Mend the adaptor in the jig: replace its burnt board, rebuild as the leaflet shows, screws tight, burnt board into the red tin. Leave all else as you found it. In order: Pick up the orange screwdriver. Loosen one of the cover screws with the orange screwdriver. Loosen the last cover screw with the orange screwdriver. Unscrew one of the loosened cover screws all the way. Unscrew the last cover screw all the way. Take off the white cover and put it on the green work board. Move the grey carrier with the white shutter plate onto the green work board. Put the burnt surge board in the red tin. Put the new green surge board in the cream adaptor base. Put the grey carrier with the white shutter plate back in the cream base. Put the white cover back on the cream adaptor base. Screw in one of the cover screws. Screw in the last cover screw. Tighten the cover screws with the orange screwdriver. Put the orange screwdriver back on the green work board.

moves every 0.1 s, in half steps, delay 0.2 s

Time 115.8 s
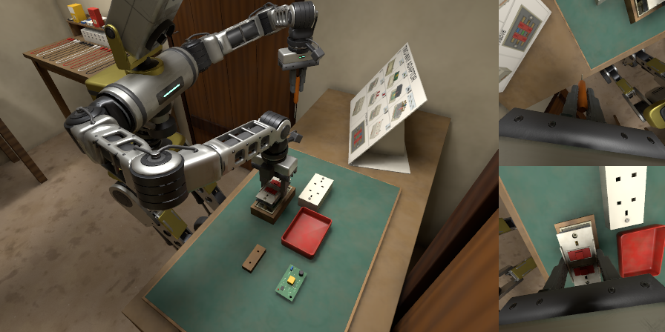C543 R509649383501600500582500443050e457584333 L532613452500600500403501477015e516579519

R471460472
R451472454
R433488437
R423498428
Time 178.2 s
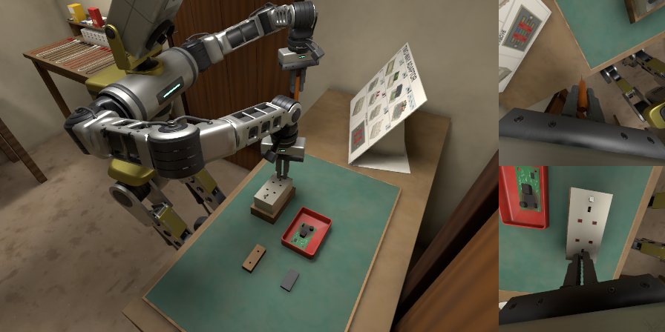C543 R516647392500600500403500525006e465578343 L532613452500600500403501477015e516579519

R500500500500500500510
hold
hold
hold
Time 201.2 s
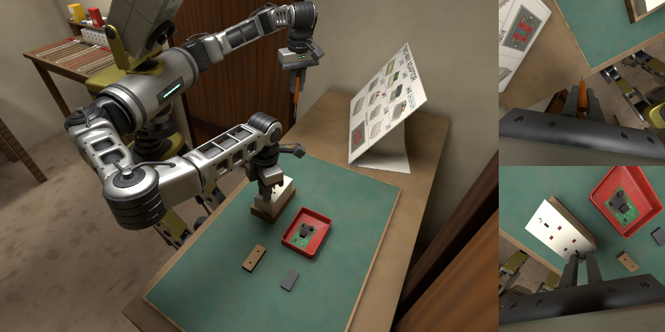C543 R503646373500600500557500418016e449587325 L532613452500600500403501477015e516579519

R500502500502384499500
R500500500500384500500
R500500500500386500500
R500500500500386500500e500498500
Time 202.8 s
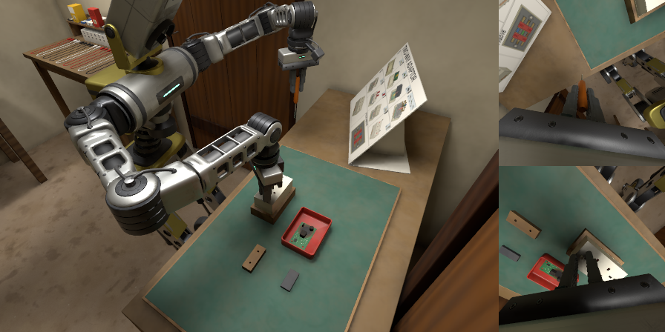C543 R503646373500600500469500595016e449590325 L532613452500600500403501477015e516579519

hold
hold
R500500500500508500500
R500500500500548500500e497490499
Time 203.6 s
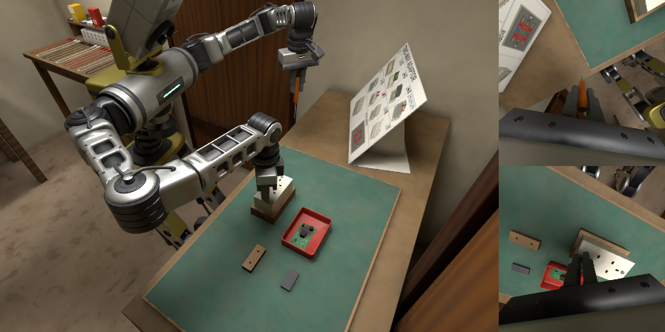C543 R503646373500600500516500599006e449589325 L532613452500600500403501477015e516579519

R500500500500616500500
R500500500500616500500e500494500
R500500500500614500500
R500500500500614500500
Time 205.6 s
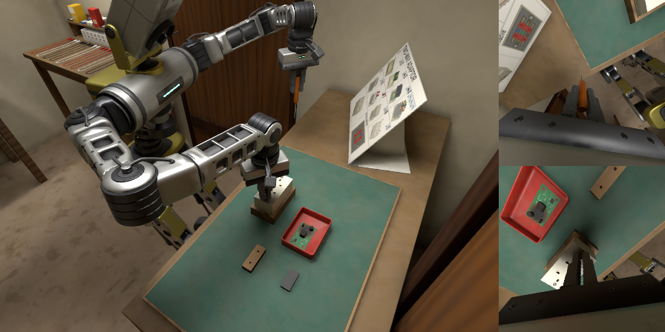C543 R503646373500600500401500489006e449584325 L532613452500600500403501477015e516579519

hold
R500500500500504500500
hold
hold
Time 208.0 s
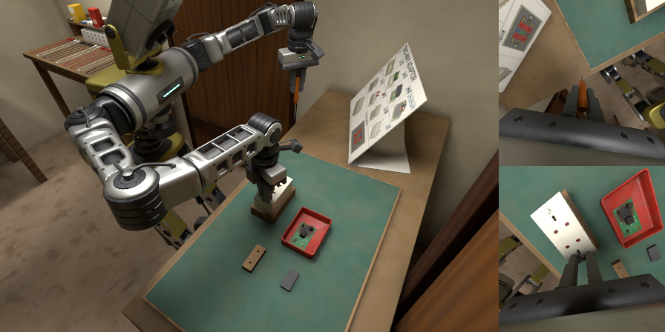C543 R503646373500600500574500432016e449588325 L532613452500600500403501477015e516579519

R498500501500384500500
R500500500500384500500e500500500
R500500500500384500500
R500500500500384500500
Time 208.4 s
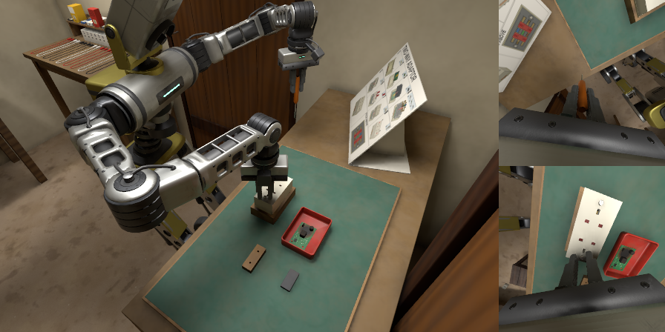C543 R503646373500600500599500515016e449589325 L532613452500600500403501477015e516579519

R500500500500384500500
R500500500500384500500
R500500500500386500500
R500500500498386501500e500496500
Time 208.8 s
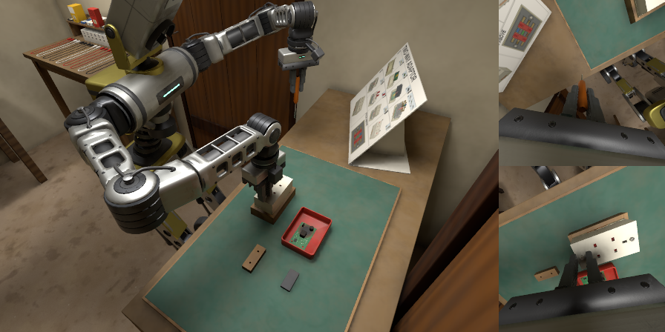C543 R503646373500600500550500586016e449590325 L532613452500600500403501477015e516579519

R500500500498392501500
R500500500500432500500
hold
hold
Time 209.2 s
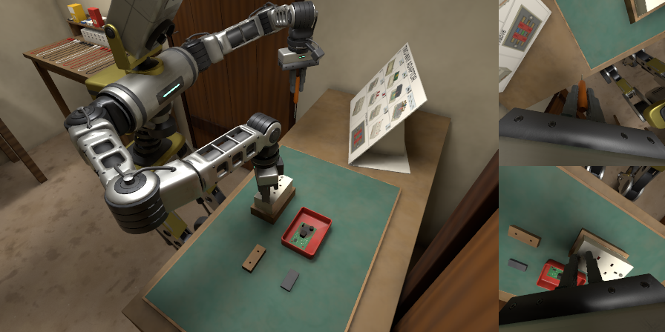C543 R503646373500600500472500596016e449590325 L532613452500600500403501477015e516579519

R500500500500500500500
hold
R500500500500500500484
hold
hold
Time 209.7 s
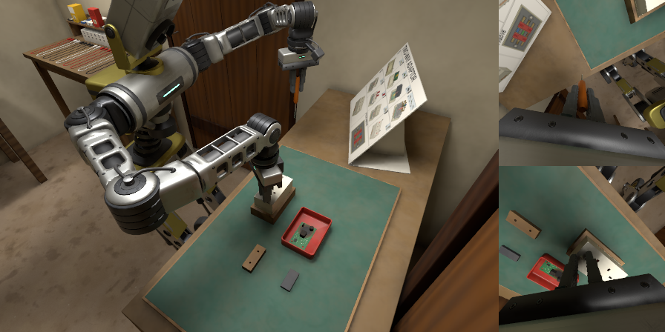C543 R503647373500600500468500595012e449590325 L532613452500600500403501477015e516579519

hold
R500500500500508500500
R500500500500550500500
R500500500500594500500
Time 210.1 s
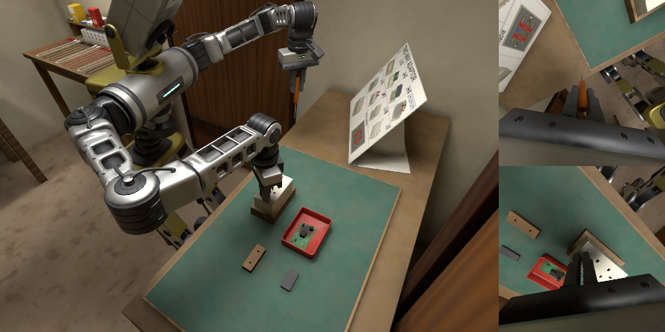C543 R503647373500600500471500596006e449590325 L532613452500600500403501477015e516579519

R500500500500612500500
R500500500500614500500e501490502
R500500500500614500500
R500500500500616500500
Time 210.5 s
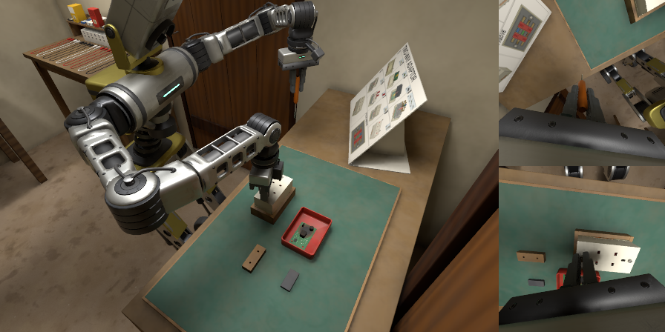C543 R503647373500600500547500588006e449589325 L532613452500600500403501477015e516579519

R500500500500616500500
R500500500500616500500
R500500500500616500500
R500500500500616500500
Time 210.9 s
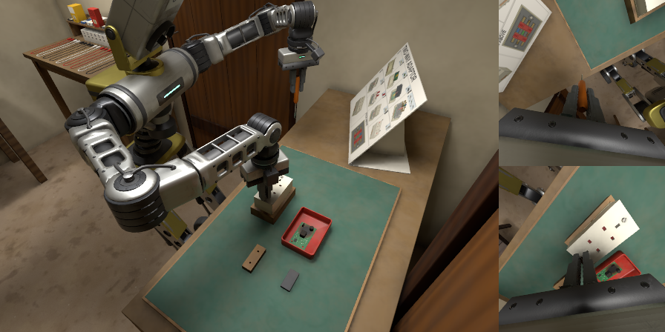C543 R503647373500600500598500519006e449588325 L532613452500600500403501477015e516579519

R500500500500616500500e500492500
R500500500500616500500
R500500500500614500500
R500500500500614500500
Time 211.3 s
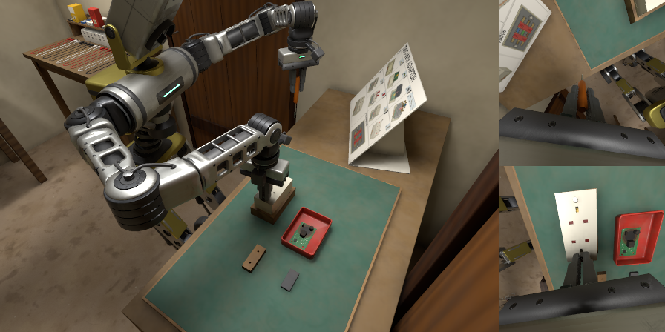C543 R503647373500600500577500436006e449587325 L532613452500600500403501477015e516579519

R500500500500616500500
R500500500500616500500e501490502
R500500500500616500500
R500500500500616500500
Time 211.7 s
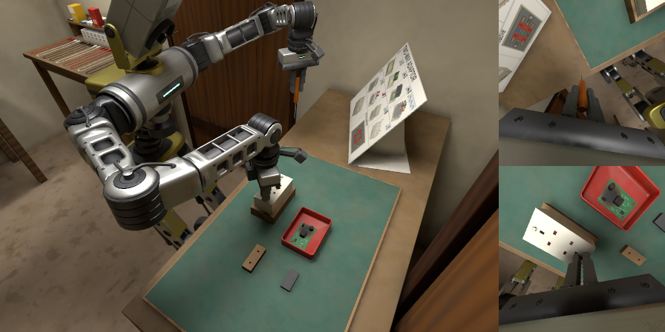C543 R503647373500600500499500400006e449586325 L532613452500600500403501477015e516579519

R500500500500616500500
R500500500500616500500
R500500500500614500500e498488501
R500500500500614500500
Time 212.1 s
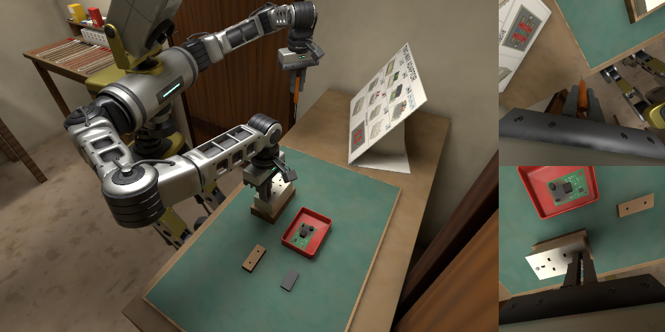C543 R503647373500600500421500438006e449586325 L532613452500600500403501477015e516579519

R500500500500616500500
R500500500500608500500
R500500500500566500500
R500500500500522500500
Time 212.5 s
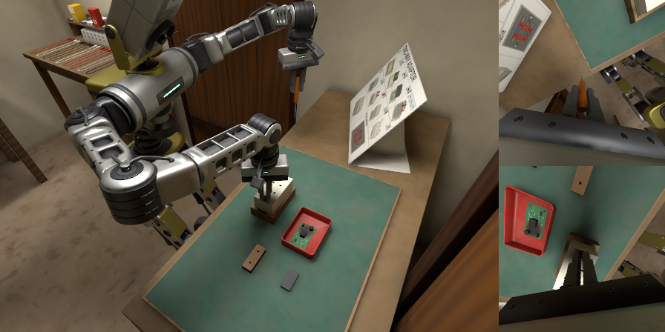C543 R503647373500600500402500519006e449584325 L532613452500600500403501477015e516579519

R500500500500504500500
hold
R500500500500500500510
hold
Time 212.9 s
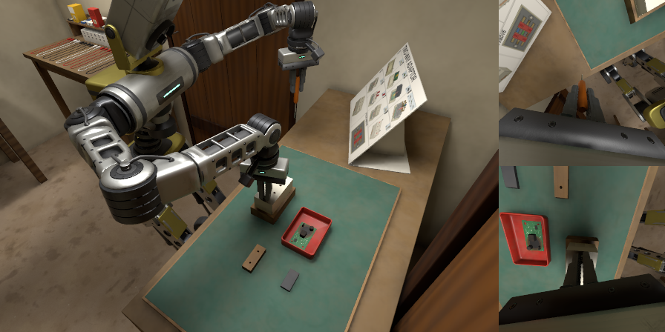C543 R503647373500600500404500529006e449584325 L532613452500600500403501477015e516579519

R500500500500492500500
R500500500500450500500
R500500500500406500500
R500500500500388500500
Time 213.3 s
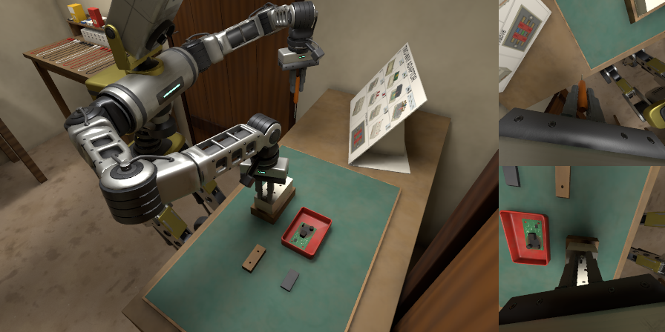C543 R503647373500600500401500513016e449584325 L532613452500600500403501477015e516579519

R500500500500386500500
R500500500500386500500e500500500
R500500500500384500500
R500500500499384498500
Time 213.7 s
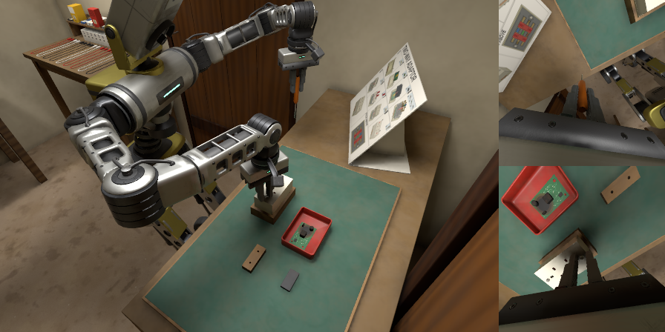C543 R503647373500600500426500433016e449586325 L532613452500600500403501477015e516579519

R500500500499384498500
R498500501500384500500
R500500500500384500500
R500500500500386500500e500498500
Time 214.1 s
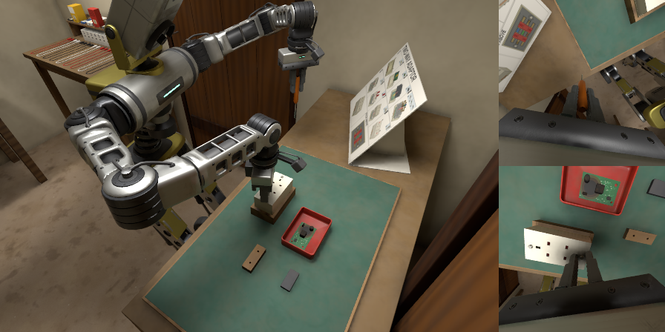C543 R503647373500600500506500400016e449587325 L532613452500600500403501477015e516579519

R500500500500386500500
R500500500500384500500
R500500500500384500500
R500500500500384500500
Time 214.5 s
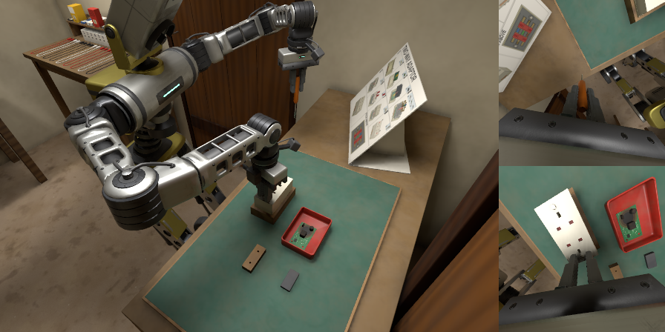C543 R503647373500600500581500441016e449588325 L532613452500600500403501477015e516579519

R500500500500384500500
R500500500500386500500
R500500500500386500500e500498500
R500500500500384500500
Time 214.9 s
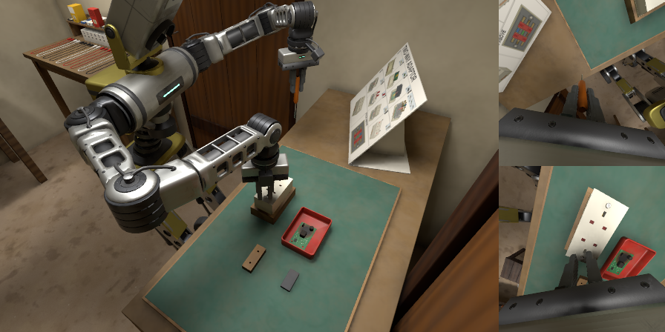C543 R503647373500600500597500526016e449589325 L532613452500600500403501477015e516579519

R500500500500384500500
R500500500500384500500
R500500500500384500500
R500500500500386500500
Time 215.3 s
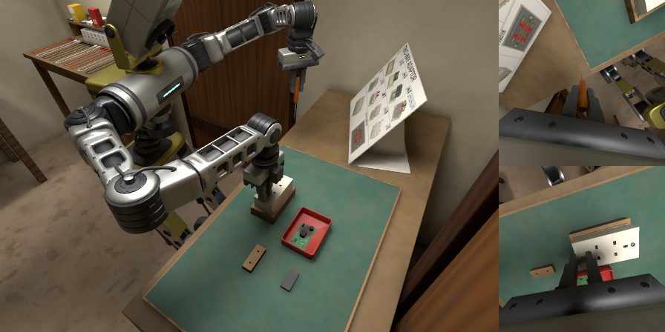C543 R503647373500600500541500591016e449590325 L532613452500600500403501477015e516579519

R500500500500394500500e500496500
R500500500500434500500
R500500500500476500500
hold
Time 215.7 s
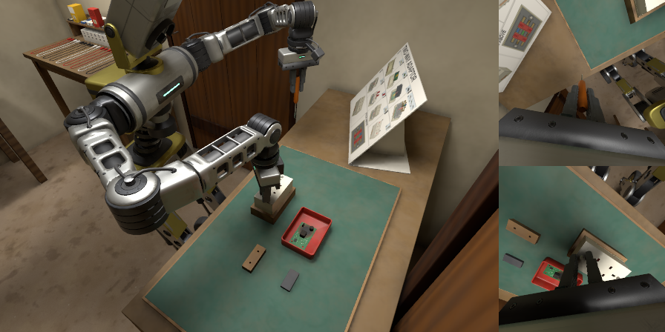C543 R503647373500600500471500596016e449589325 L532613452500600500403501477015e516579519

hold
R500500500500502500484
hold
hold
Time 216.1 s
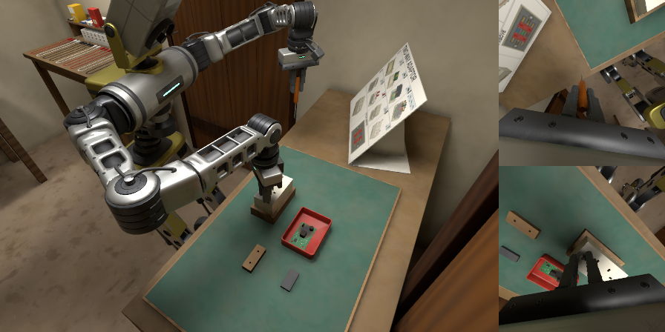C543 R503647373500600500469500595009e449590325 L532613452500600500403501477015e516579519

hold
R500500500500508500500
R500500500500548500500
R500500500500592500500
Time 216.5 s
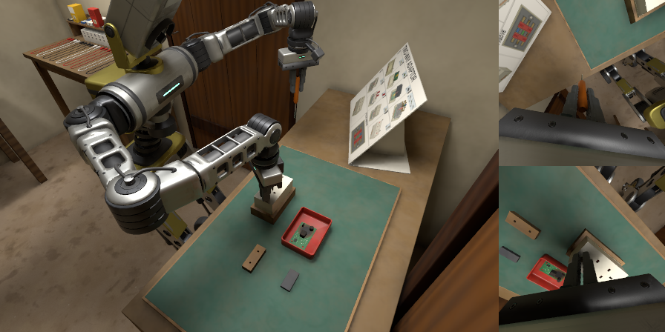C543 R503647373500600500472500596006e449590325 L532613452500600500403501477015e516579519

R500500500500612500500
R500500500500616500500
R500500500500616500500e497492499
R500500500500616500500
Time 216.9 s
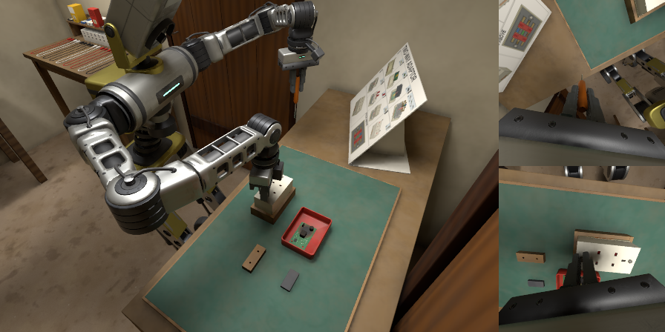C543 R503647373500600500548500588006e449590325 L532613452500600500403501477015e516579519

R500500500500616500500
R500500500500616500500
R500500500500614500500
R500500500500614500500
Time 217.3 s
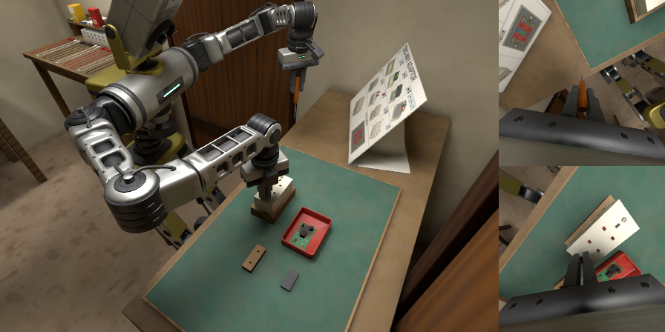C543 R503647373500600500598500518006e449589325 L532613452500600500403501477015e516579519

R500500500500616500500e497490499
R500500500500616500500
R500500500500616500500
R500500500500616500500
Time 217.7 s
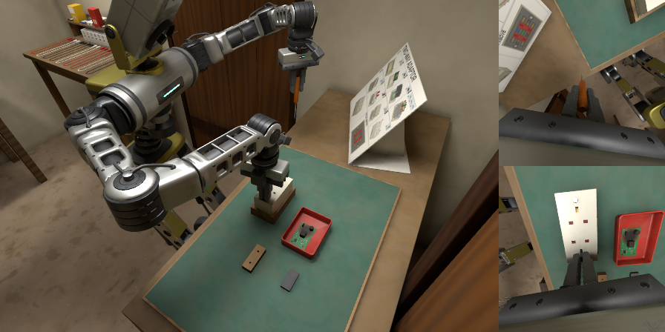C543 R503647373500600500576500435006e449587325 L532613452500600500403501477015e516579519

R500500500500616500500
R500500500500616500500e501490502
R500500500500614500500
R500500500500614500500
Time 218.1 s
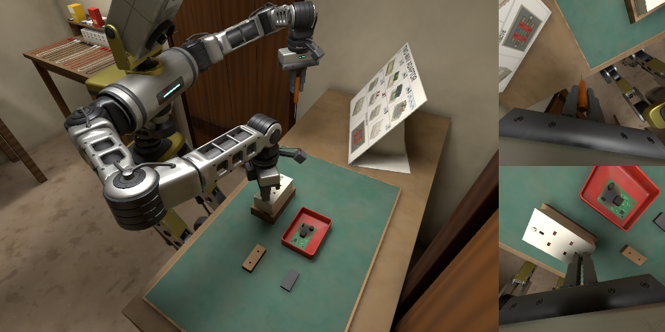C543 R503647373500600500498500400006e449586325 L532613452500600500403501477015e516579519

R500500500500616500500
R500500500500616500500
R500500500500616500500
R500500500500616500500e501490502
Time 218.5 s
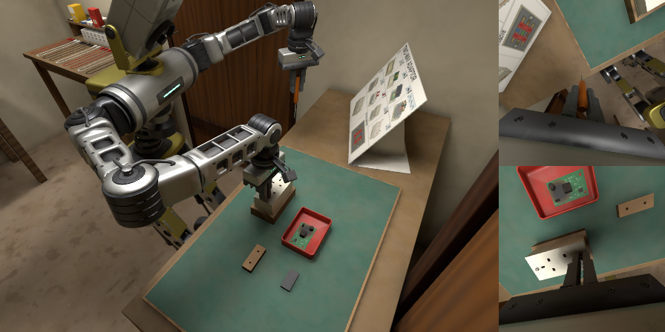C543 R503647373500600500421500438006e449586325 L532613452500600500403501477015e516579519

R500500500500616500500
R500500500500608500500
R500500500500566500500
R500500500500522500500
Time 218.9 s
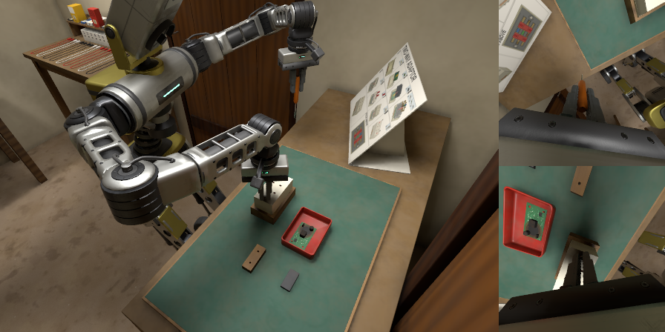C543 R503647373500600500402500520006e449584325 L532613452500600500403501477015e516579519

hold
hold
R500500500500500500510
hold
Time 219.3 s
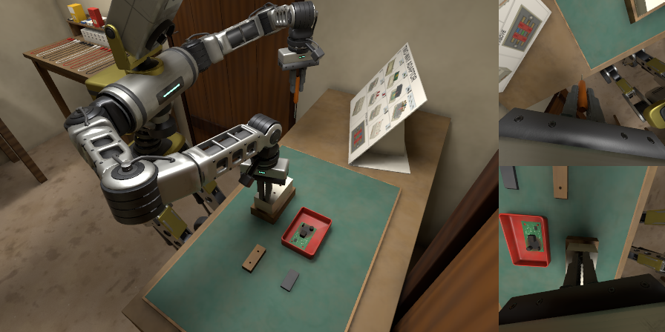C543 R503647373500600500404500529006e449584326 L532613452500600500403501477015e516579519

hold
hold
R500500500500492500500
R500500500500450500500
R500500500500406500500
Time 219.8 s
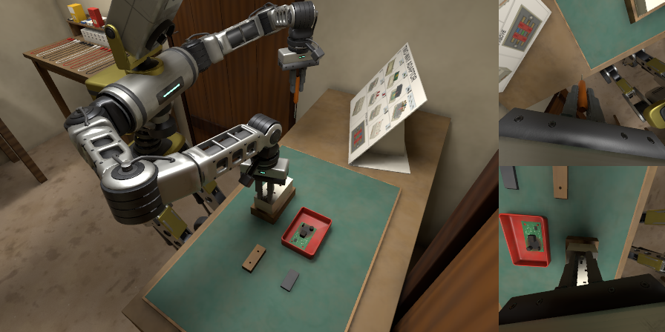C543 R503647373500600500404500529016e449584325 L532613452500600500403501477015e516579519

R500500500500388500500
R500500500500386500500e500500500
R500500500500384500500
R500500500500384500500
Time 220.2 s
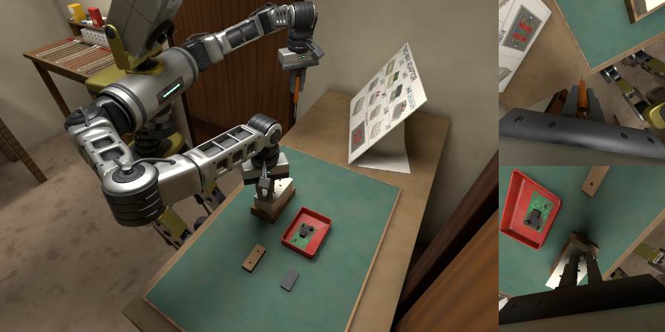C543 R503647373500600500408500461016e449585325 L532613452500600500403501477015e516579519

R500500500500384500500
R500500500500384500500
R500500500500384500500
R500500500500384500500
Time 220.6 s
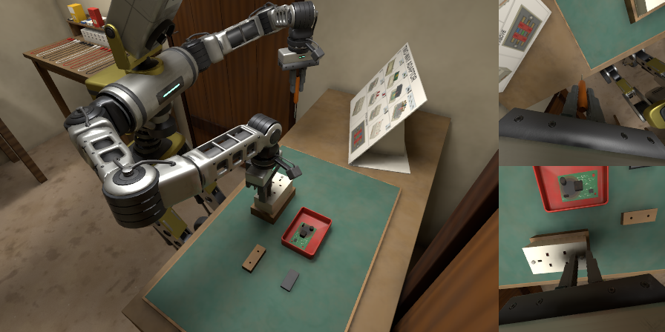C543 R503647373500600500473500404016e449587325 L532613452500600500403501477015e516579519

R500500500500386500500e500500500
R500500500500386500500
R500500500500384500500
R498500501500384500500
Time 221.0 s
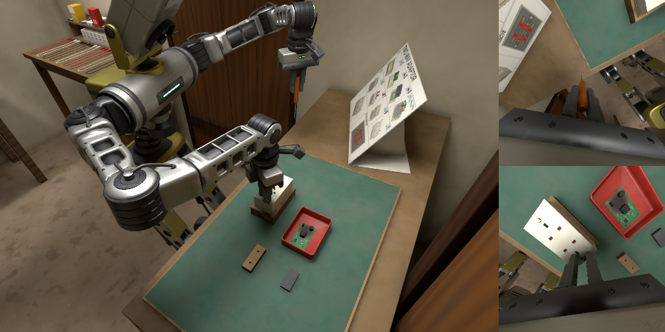C543 R503647373500600500557500418016e449588325 L532613452500600500403501477015e516579519

R500500500500384500500
R500500500500384500500
R500500500500384500500e500500500
R500500500500384500500
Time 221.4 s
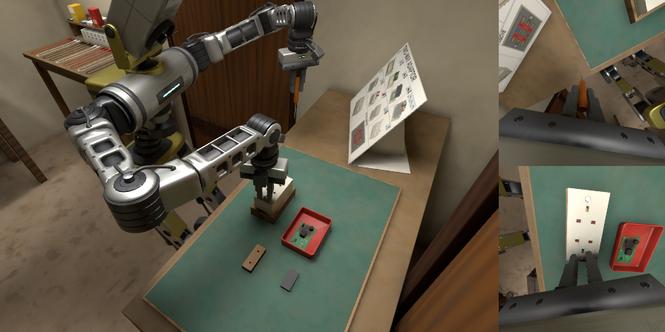C543 R503647373500600500600500493016e449589325 L532613452500600500403501477015e516579519

R500500500500386500500
R500500500500386500500
R500500500500384500500
R500500500498384501500e500498500
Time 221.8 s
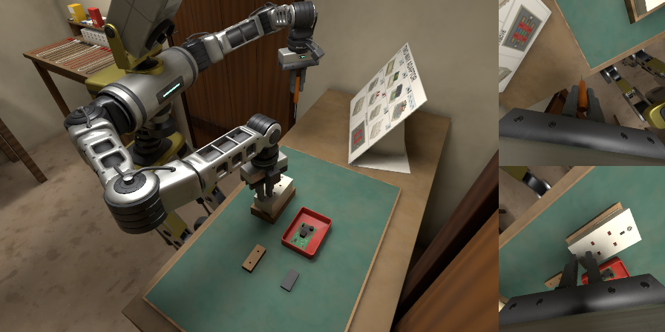C543 R503647373500600500569500572016e449590325 L532613452500600500403501477015e516579519

R500500500498384501500
R500500500500392500500
R500500500500434500500
R500500500500478500500
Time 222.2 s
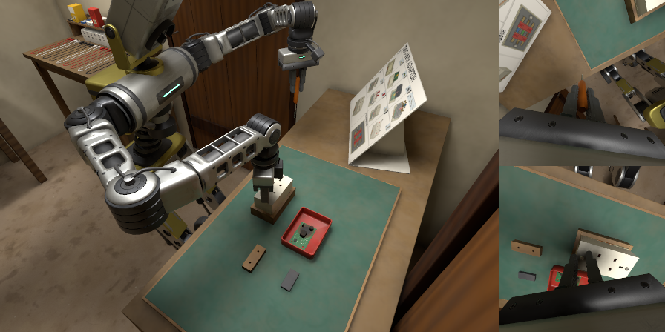C543 R503647373500600500488500599016e449590325 L532613452500600500403501477015e516579519

hold
hold
R500500500500500500484
hold
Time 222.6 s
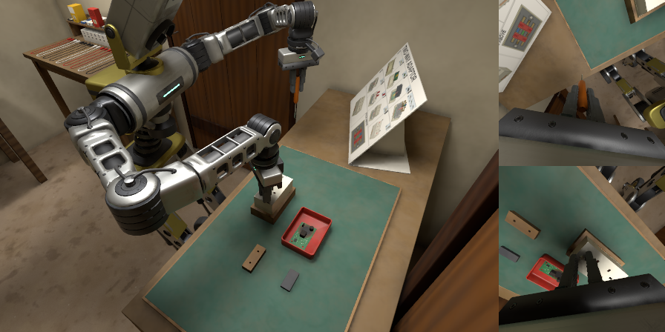C543 R503647373500600500469500595016e449590325 L532613452500600500403501477015e516579519

hold
hold
R500500500500508500500
R500500500500550500500
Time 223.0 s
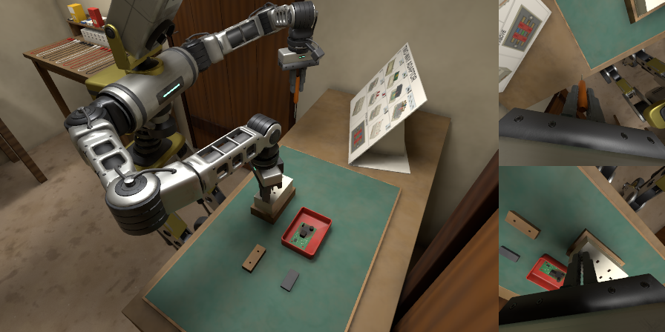C543 R503647373500600500469500595006e449590325 L532613452500600500403501477015e516579519

R500500500500594500500
R500500500500612500500e497492499
R500500500500614500500
R500500500500614500500
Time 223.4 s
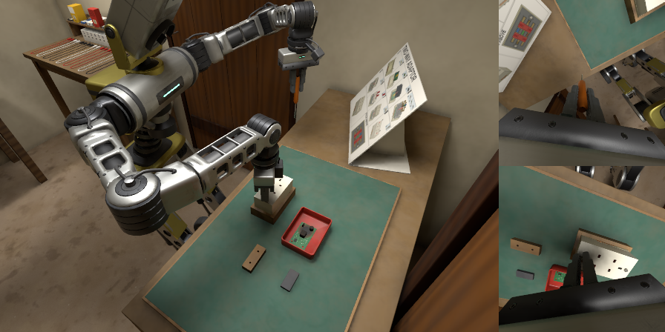C543 R503647373500600500527500596006e449590325 L532613452500600500403501477015e516579519

R500500500500616500500
R500500500500616500500
R500500500500616500500
R500500500500616500500e500494500
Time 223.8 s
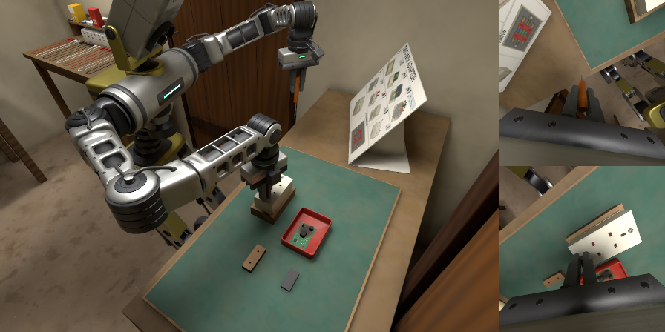C543 R503647373500600500592500540006e449589325 L532613452500600500403501477015e516579519

R500500500500616500500
R500500500500616500500
R500500500500616500500e497490499
R500500500500614500500
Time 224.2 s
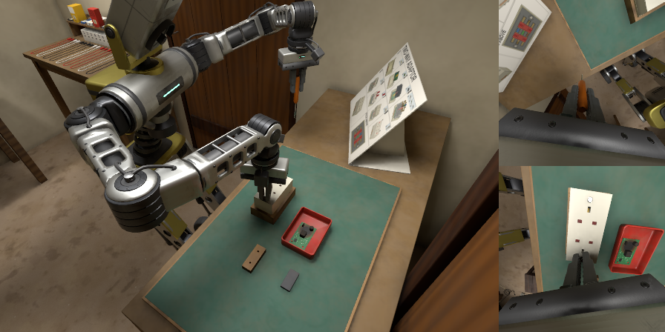C543 R503647373500600500589500454006e449589325 L532613452500600500403501477015e516579519

R500500500500614500500
R500500500500616500500
R500500500500616500500
R500500500500616500500
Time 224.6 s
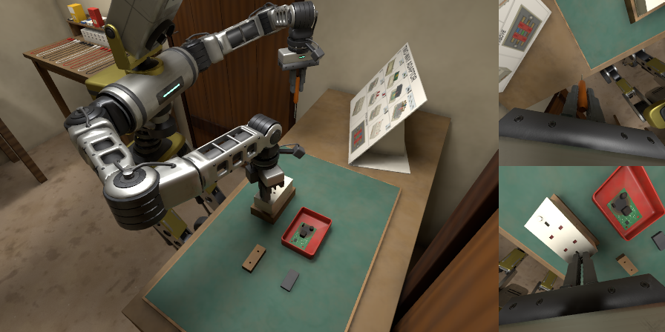C543 R503647373500600500520500402006e449587325 L532613452500600500403501477015e516579519

R500500500500616500500
R500500500500616500500e501490502
R500500500500616500500
R500500500500614500500
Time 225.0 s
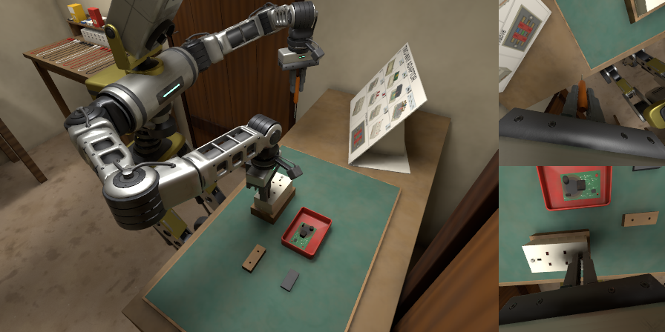C543 R503647373500600500437500423006e449586325 L532613452500600500403501477015e516579519

R500500500500614500500
R500500500500616500500
R500500500500608500500e501490502
R500500500500566500500
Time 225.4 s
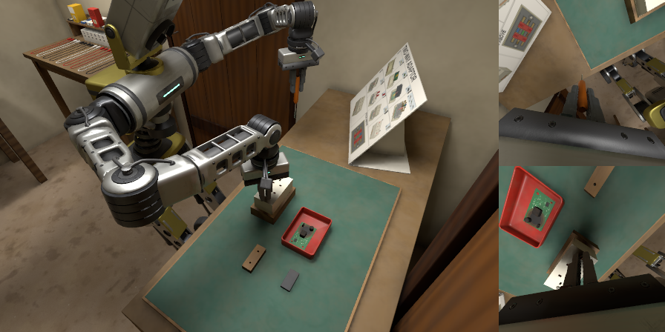C543 R503647373500600500400500500006e449585325 L532613452500600500403501477015e516579519

R500500500500522500500
R500500500500504500500
hold
R500500500500500500510
